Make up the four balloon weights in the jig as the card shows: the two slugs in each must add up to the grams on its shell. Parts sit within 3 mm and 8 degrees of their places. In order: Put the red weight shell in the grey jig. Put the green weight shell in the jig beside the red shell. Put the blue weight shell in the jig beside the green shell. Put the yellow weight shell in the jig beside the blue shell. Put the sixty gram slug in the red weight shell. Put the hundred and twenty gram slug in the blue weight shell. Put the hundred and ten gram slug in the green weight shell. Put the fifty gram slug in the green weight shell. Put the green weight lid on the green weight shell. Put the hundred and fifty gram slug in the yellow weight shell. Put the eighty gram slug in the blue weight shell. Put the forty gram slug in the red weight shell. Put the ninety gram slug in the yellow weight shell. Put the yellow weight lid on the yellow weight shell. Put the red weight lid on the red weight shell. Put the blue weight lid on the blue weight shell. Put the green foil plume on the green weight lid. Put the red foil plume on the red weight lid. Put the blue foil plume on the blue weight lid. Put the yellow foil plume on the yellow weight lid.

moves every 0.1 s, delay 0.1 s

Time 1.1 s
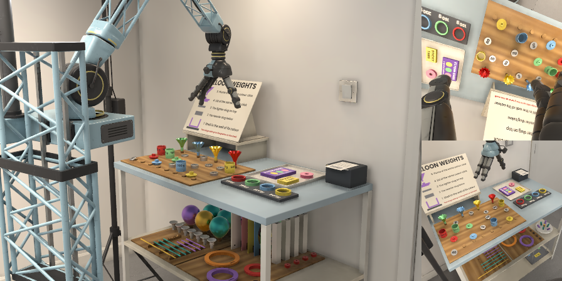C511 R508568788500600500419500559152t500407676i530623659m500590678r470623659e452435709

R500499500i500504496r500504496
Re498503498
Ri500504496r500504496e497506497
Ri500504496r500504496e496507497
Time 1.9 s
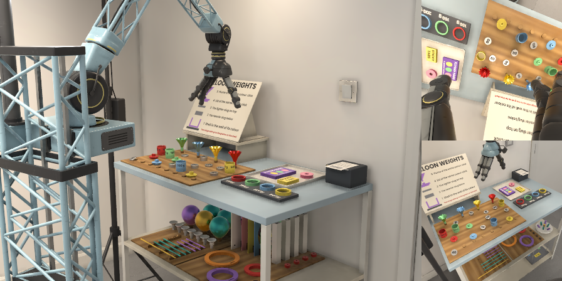C511 R508568788500600500419500559152t500407676i530621660m500590678r470621660e450440707

Re494514495
Re494514495
R500499500i500503497r500503497e494515495
Re494515495
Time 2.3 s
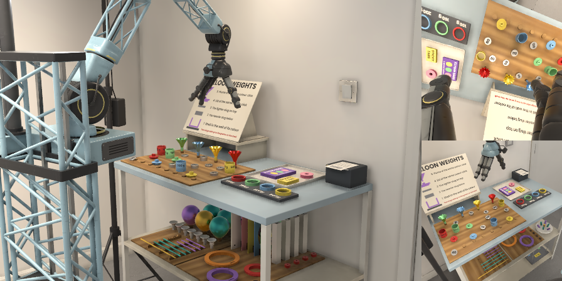C511 R508568788500600500419500559152t500407676i530621661m500590678r470621661e447446705

Re495516495
Ri500503497r500503497e495516495
Re495516495
Re495516496
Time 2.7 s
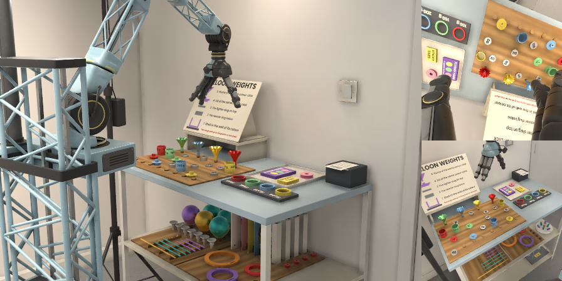C511 R508568788500600500419500559152t500407676i530619662m500590678r470619662e445453702

Ri500503497r500503497e495516496
Re495517496
Ri500503497r500503497e495518496
Ri500507494r500507494e495518496
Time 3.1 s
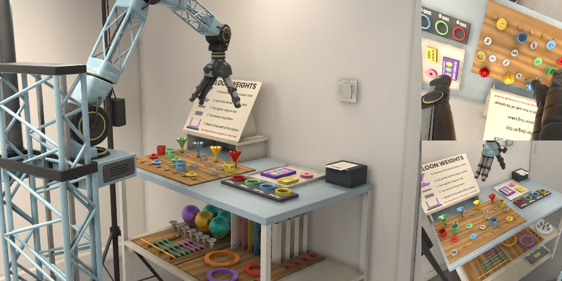C511 R508568788500600500419500559152t500407676i530618663m500590678r470618663e442461701

Ri500507494r500507494e496518497
Ri500508493r500508493e497517497
R500501500i500503497r500503497e497514498
Re498510499
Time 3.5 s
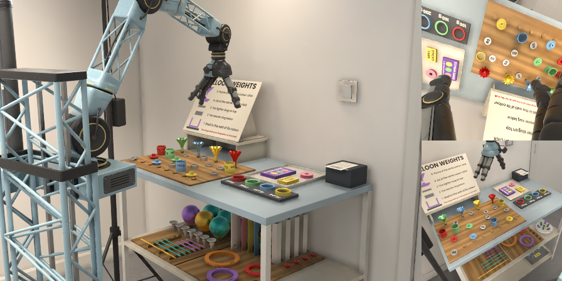C511 R508568788500600500419500559152t500407676i530625657m500590678r470625657e441468699

Re499508499
hold
Re499504500
hold
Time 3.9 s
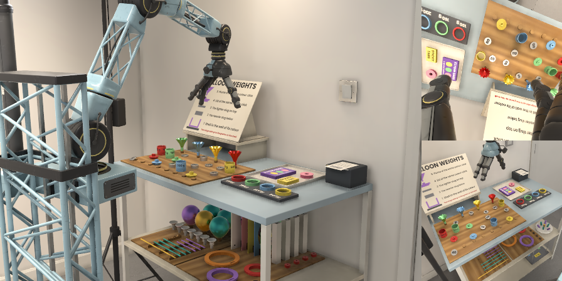C511 R508568788500600500419500559152t500407676i530625657m500590678r470625657e440470699

hold
hold
hold
R496504504t500502500m500498500
R492508509500499500500t500506500m500494500
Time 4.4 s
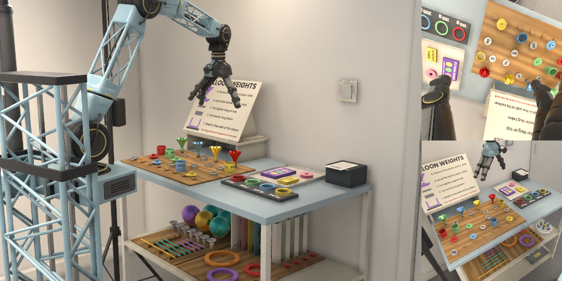C511 R508568788500600500419500559152t500407676i530625657m500590678r470625657e440471699

R484513518500498500500t500509500m500491500
R478516525500497500500t500510500m500490500
R472518531500497500500t500510499m500490499
R469521534500497500500t500509499m500490499
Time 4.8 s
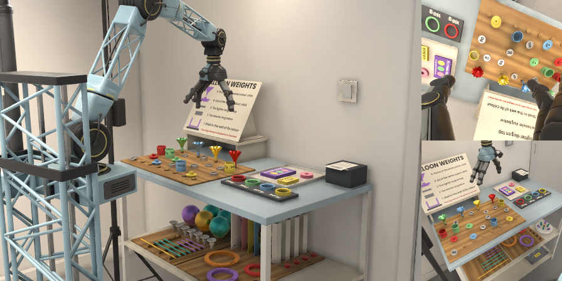C511 R501574797500600500417500556138t500418676i530625657m500579679r470625657e440473705

R468524536500497500500t500507500m500490500
R468526536501496500500t500506500m500490500
R468527536501496500500t500507500m500489500
R468528535500497500500t500507500m500489500
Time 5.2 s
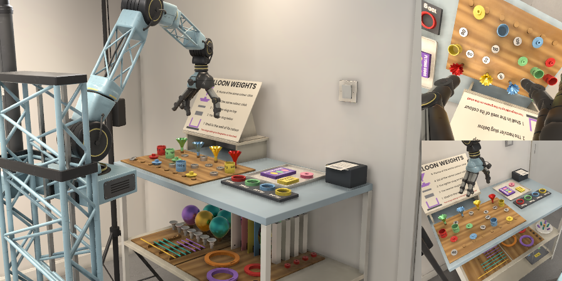C511 R487585813500600500415500552116t500427676i530625657m500566678r470625657e441478716

R468530536501497500500t500508500m500489500
R468531535501496500500t500508500m500489500
R468530535501496500500t500509499m500488499
R468530536501496500500t500509499m500488494
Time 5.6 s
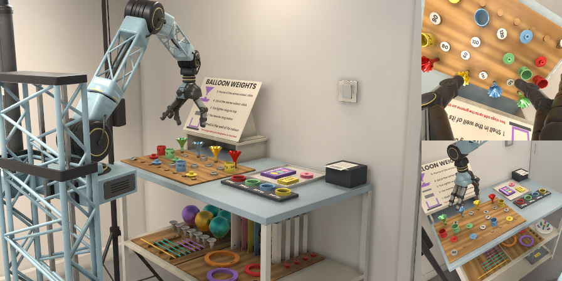C511 R473598828500600499412500548095t500435676i530625657m500553678r470625657e440486729

R468531535501496500500t500509500m500488489
R469529535501497500500t500509500m500494492
R469527536501497500500t500509500m500496493
R468526536501496500500t500509498
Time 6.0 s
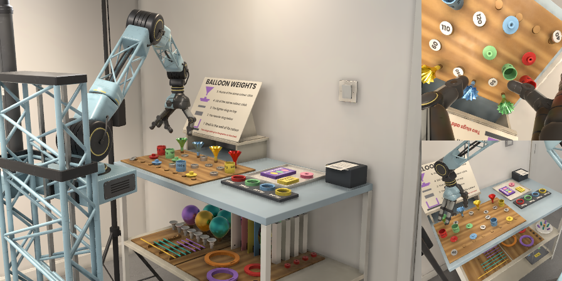C511 R459611844500600499410500543071t500445676i530625657m500539668r470625657e438496743

R468525535501496500500t500510493
R468522535501497500500t500511488
R471519532501497500500t500504500i500499501m500497499r500499501
R475517528501497500500t500500499i500500501m500501500r500500501
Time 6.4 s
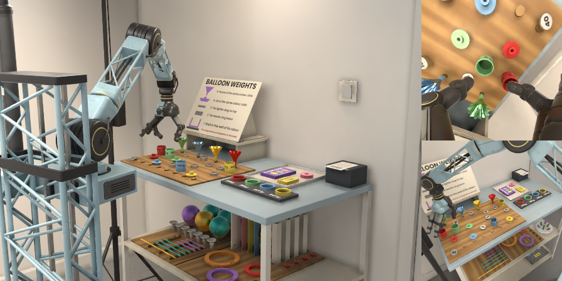C511 R445621860500600499408500539057t500458668i530625657m500538665r470625657e434508756

R483513520501498500500t500502496m500501500
R489509512t500503498i500499501m500498500r500499501
R495504505t500505498i500496503m500493498r500496503
Rt500500497i500501499m500501500r500501499
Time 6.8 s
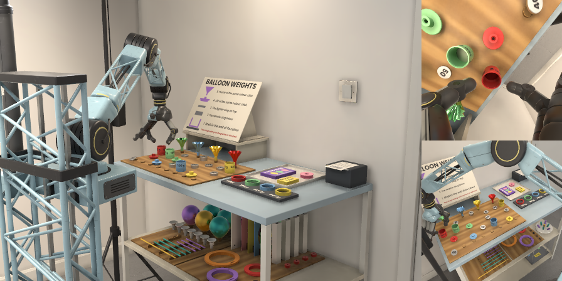C511 R439626868500600500407500536054t500460667i530623658m500536665r470623658e431514761

Ri500503497r500503497
Ri500505496r500505496
R500501499i500505496r500505496
R501508500500499500500i500503497r500503497
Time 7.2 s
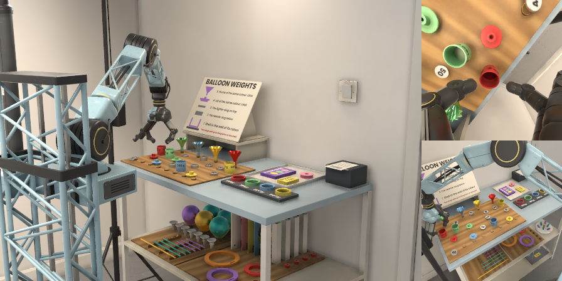C511 R439627868500600500407500536054t500460663i530623659m500538665r470623659e431513761

R502515501i500501499r500501499
R502518501i500501499r500501499
R501517500500500499500
R500513500
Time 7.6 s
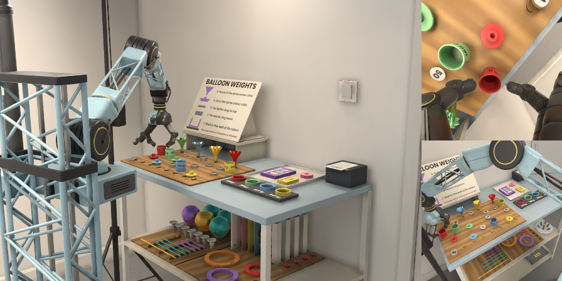C511 R439633868500600500407500536055t500460664i530623659m500538665r470623659e432517763

R500509500
hold
hold
hold
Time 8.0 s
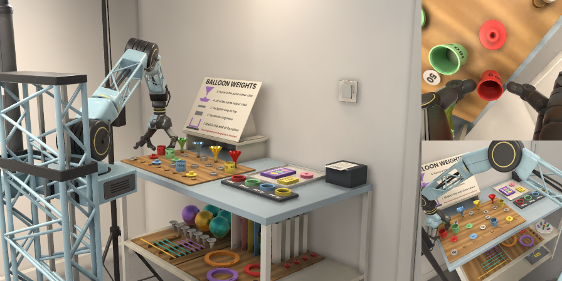C511 R439636868501600500407501536055t500460664i530623659m500538665r470623659e432518763

hold
Rt500504494i500502498m500496495r500502498
Rt500505494m500495495
Rm500495496
Rm500496499
Rt500501500m500495500
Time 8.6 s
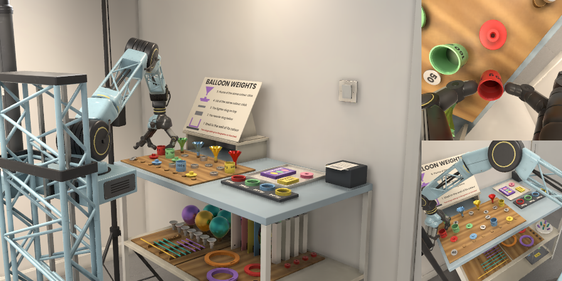C511 R439636868501600500407501536045t500464658i530622659m500533660r470622659e432518763

Rt500501501m500495500
Rt500502501m500495500
Rt500499501m500499499
Rt500501500i500500499m500495498r500500499
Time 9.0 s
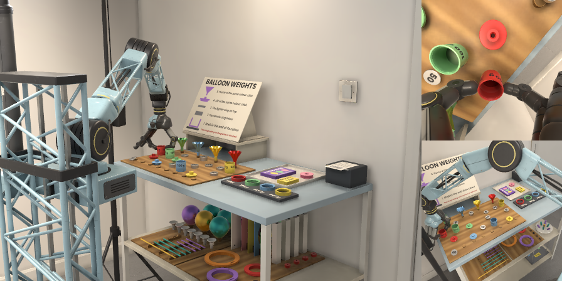C511 R439636868501600500407501536041t500465658i530622659m500529661r470622659e432518763

Rt500504499i500496503m500492496r500496503
R500499500t500505499i500493506m500491497r500493506
R500497500t500506498i500493505r500493505
R500492500t500506497i500495504r500495504
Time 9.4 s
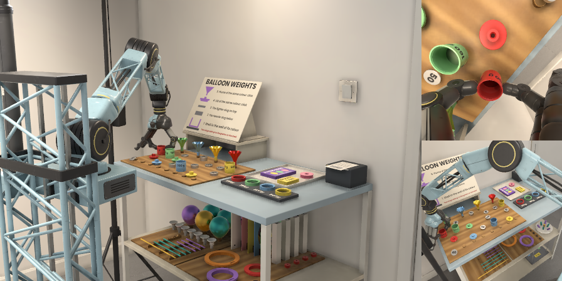C511 R439636868501600500407501536039t500465658i530614666m500527659r470614666e432518763

R500487499i500496503m500492497r500496503
R502483497t500507498i500494504m500490497r500494504
R505480493t500507498i500497502m500489497r500497502
R510479486
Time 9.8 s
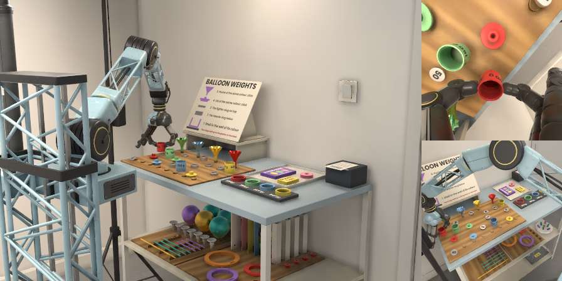C511 R440629867501600500407501536038t500466657i530607671m500527660r470607671e432513761

R516479477i500499501r500499501
R523480468
R528482461
R531485458i500501499r500501499
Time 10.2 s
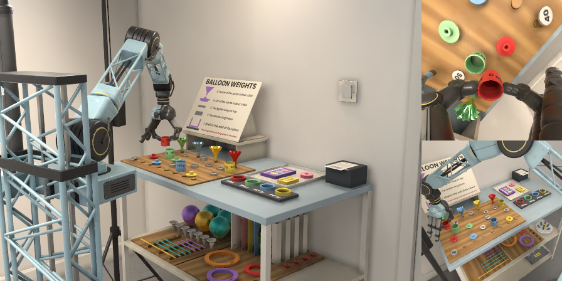C511 R448621856501600500407501536038t500466657i530607671m500527660r470607671e436502749

R531487457
R531490456
R532493456i500497502r500497502
R532495457
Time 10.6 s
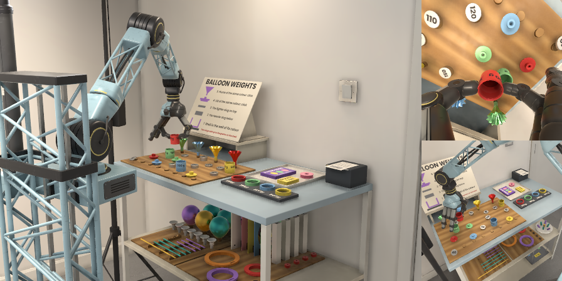C511 R461616837501600501406500535038t500466657i530608670m500527661r470608670e441491735

R532497457
R531498457
R531500457i500501499r500501499
R531501457
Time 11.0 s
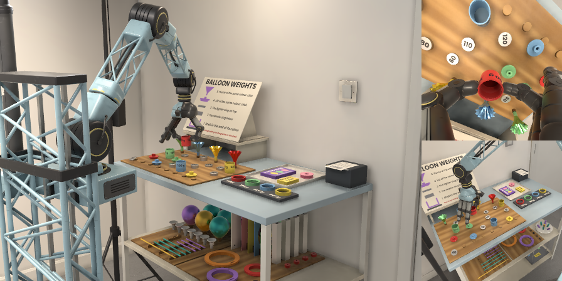C511 R475615818501600501407500535038t500466657i530604673m500527661r470604673e445484723

R531503457i500500499r500500499
R531504457500500501500i500497501r500497501
R531505457i500496502r500496502
R532506456i500494503r500494503
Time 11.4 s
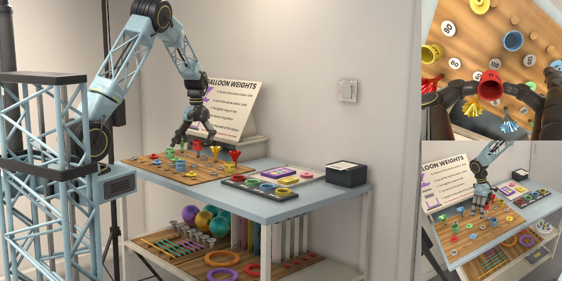C511 R488617799500600501406500535038t500466657i530603673m500527661r470603673e450480711

R531506457
R531506457
R531507457i500496501r500496501
R531508457
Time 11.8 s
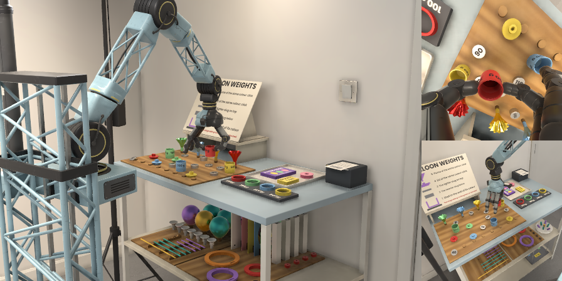C511 R502620780500600501406499535038t500466657i530598675m500527661r470598675e454478702

R531508457
R531506457
R531506456
R529506459
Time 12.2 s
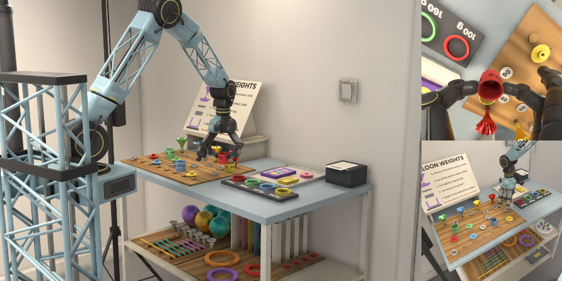C511 R515623761500600501406499535038t500466657i530595676m500527661r470595676e459478693

R526506465
R519505474
R512503483
R506502491
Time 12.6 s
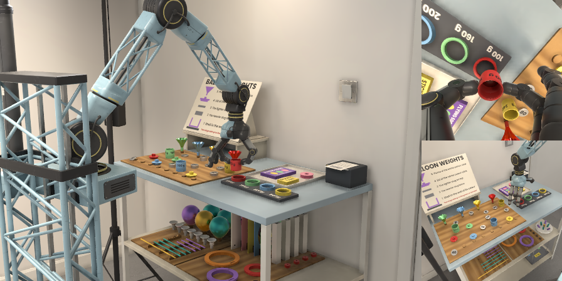C511 R525625747499600501406499535038t500466657i530595676m500527661r470595676e463479688

hold
R501500499
R500499500
hold
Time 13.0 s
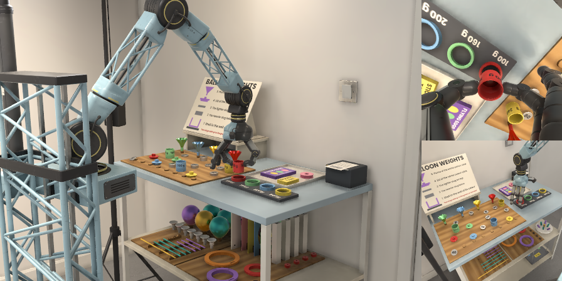C511 R526626745500600501406499535038t500466657i530595676m500527661r470595676e463479687

hold
R500506500
R500512500
R500513500500501499500
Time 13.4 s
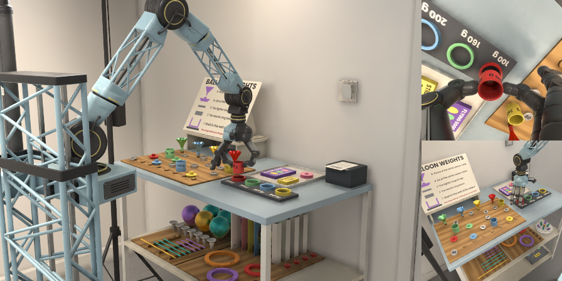C511 R526628745500600500407499535038t500466657i530595676m500527661r470595676e464480688

R499511500
R499509499
R500510500
R500509500
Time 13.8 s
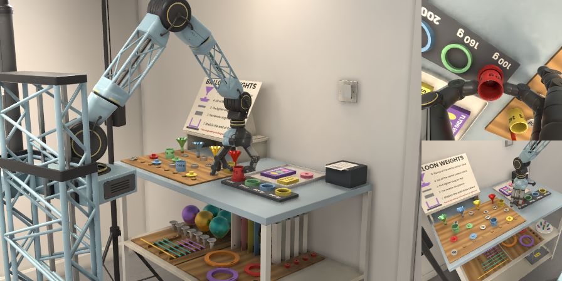C511 R526633745501600500407500536038t500466657i530595676m500527661r470595676e466481690

R500507500
R500504500
hold
hold
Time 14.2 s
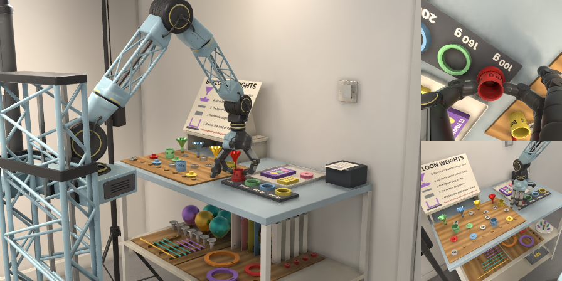C511 R526634745501600500407500536040t500465658i530595676m500528660r470595676e467482690

Rt500503499m500494498
Rt500500501m500499500
Rt500499500m500501500
hold
Rt500499500m500501500
Rt500499500i500502499m500501500r500502499
Rt500495503i500504498m500505500r500504498
Rt500492508i500516492m500511505r500516492
Rt500494507i500520489m500509505r500520489
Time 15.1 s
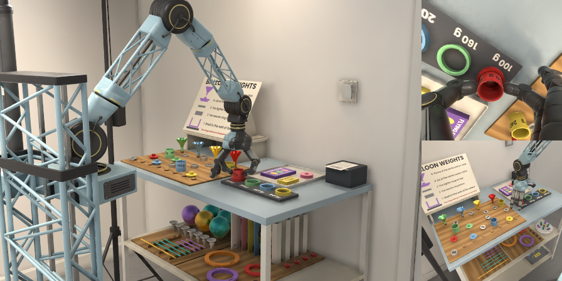C511 R526635745501600500407500536047t500462659i530597675m500532661r470597674e467482690

Rt500499503i500516490m500505504r500516490
Rt500503498i500514490m500500501r500514490
Rt500503498i500510492r500510492
R500497500i500508494r500508494
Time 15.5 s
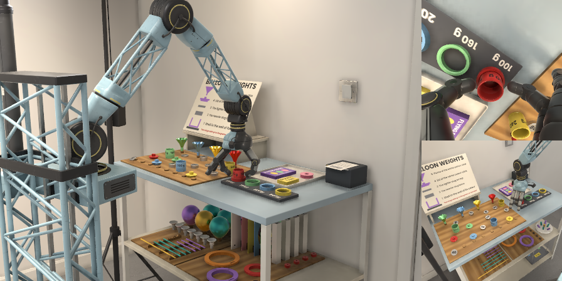C511 R526635745501600500407500536056t500460664i530619662m500539666r470619662e467482690

R500493500t500500499
R500488500
R499485501t500499500
R495484506
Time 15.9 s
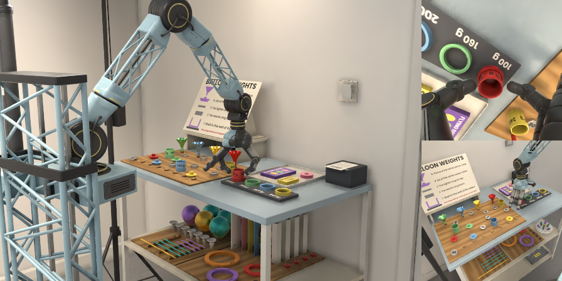C511 R526631746501600501407501536055t500460663i530625657m500538666r470625657e464480689

R490484514
R483484524
R476485532
R472489538
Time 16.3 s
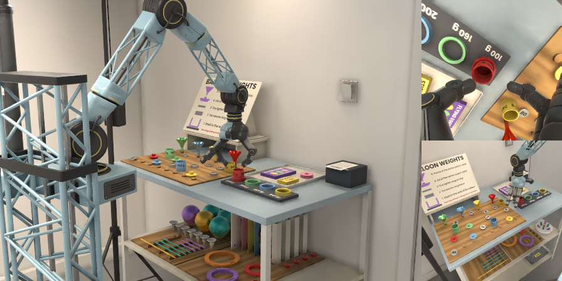C511 R520624753501600501407500536055t500460663i530624657m500538666r470624657e459478692

R471491541
R470493542
R470494542
R470496541500499501500
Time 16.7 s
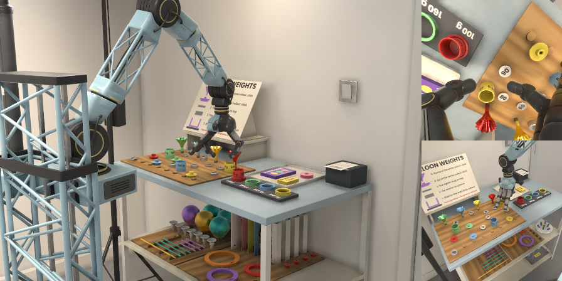C511 R508620771501600500407501536056t500460663i530624657m500538666r470624657e454477700

R470498541e491505524
R470500542e490506525
R469501542500500500500e492508524
R469501542
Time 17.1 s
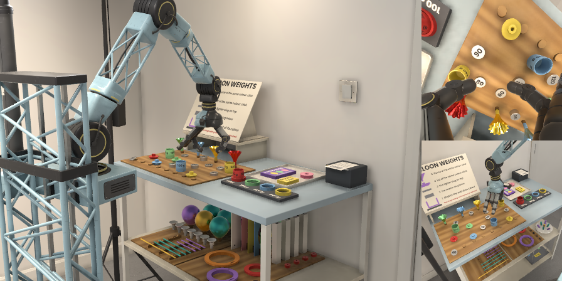C511 R495620790500600500407500536056t500460663i530624657m500538666r470624657e450480711

R470502542
R469504541
R470505541
R470505542
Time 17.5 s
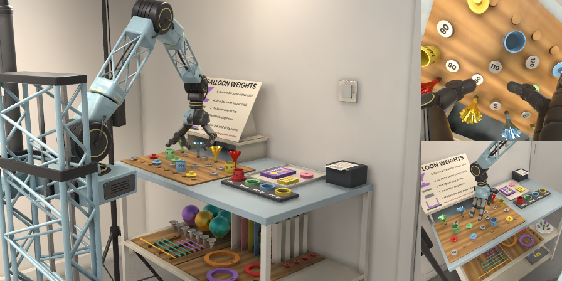C511 R481621808500600500407500536056t500460663i530624657m500538666r470624657e448485722

R470505542
R469505541
R469505541
R470505542
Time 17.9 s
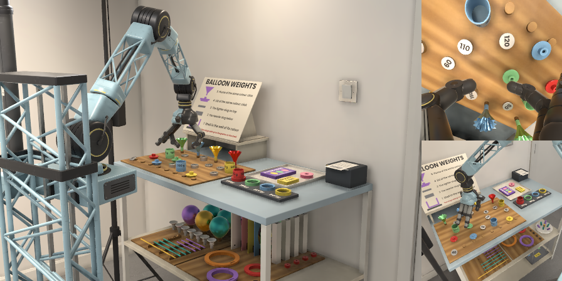C511 R466623829500600500407500536056t500460663i530624657m500538666r470624657e444492734

R470506542
R471505539
R475504534
R481503526
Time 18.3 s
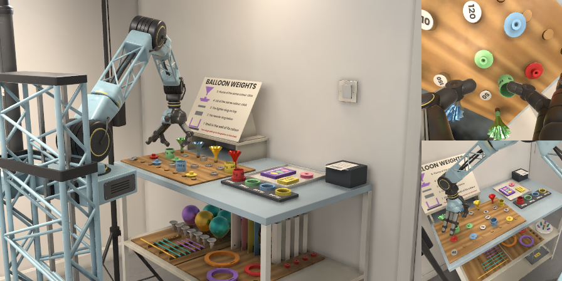C511 R455625844500600499407500536056t500460663i530624657m500538666r470624657e439500746

R487503517
R493502509
R498501503
hold
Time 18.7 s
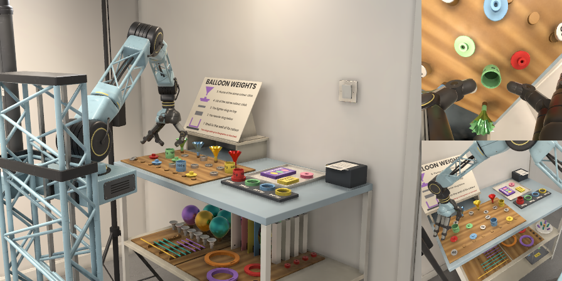C511 R451627851500600500407500536056t500460663i530624657m500538666r470624657e438503750

hold
R500507500
R500515500
R500519500
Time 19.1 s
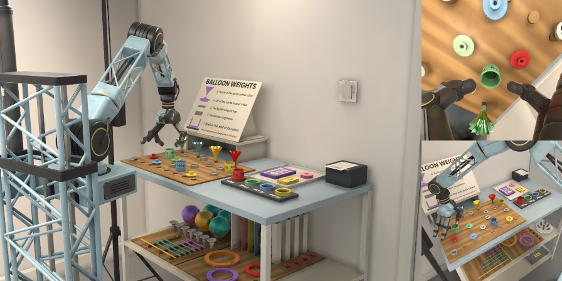C511 R451629851500600500407500536056t500460663i530624657m500538666r470624657e438504751

R500516500
R500512499
R500509500
hold
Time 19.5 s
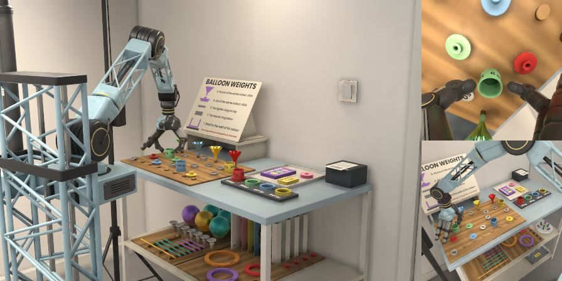C511 R451635851500600500407500536056t500460663i530624657m500538666r470624657e439507752

hold
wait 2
Rt500502497m500498497
Rt500505495m500495495
Rm500495495
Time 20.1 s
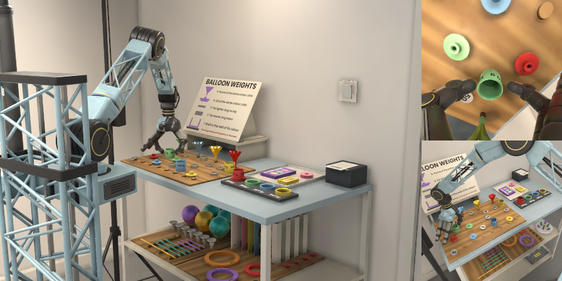C511 R451636851500600500407500536051t500462661i530624657m500536663r470624657e439507752

Rm500496497
Rm500496499
Rt500501500m500495500
Rt500502501m500495500
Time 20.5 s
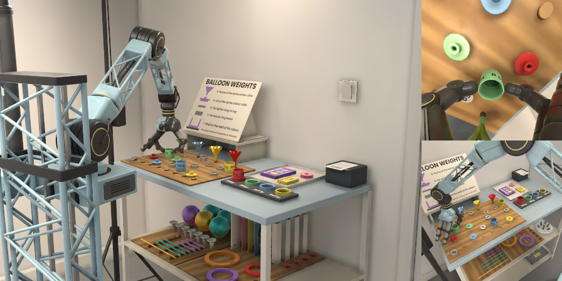C511 R451636851500600500407500536044t500465657i530624657m500531660r470624657e439507752

Rt500503501m500495500
Rt500500501m500498499
Rt500502500i500497502m500495498r500497502
Rt500504499i500493506m500491496r500493506
Ri500493506r500493506
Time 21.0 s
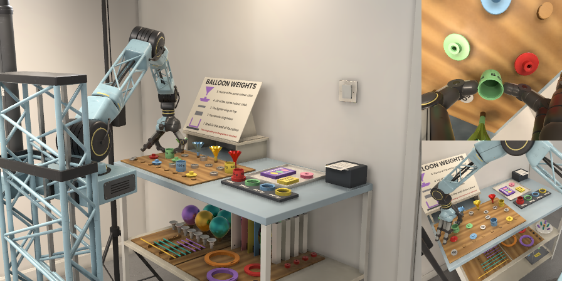C511 R451636851500600500407500536040t500465658i530622659m500528660r470622659e439507752

Rt500507497i500492506m500489496r500492506
R500498500t500508497i500492506m500490497r500492506
R500495499i500492506r500492506
R501489499i500492505r500492505
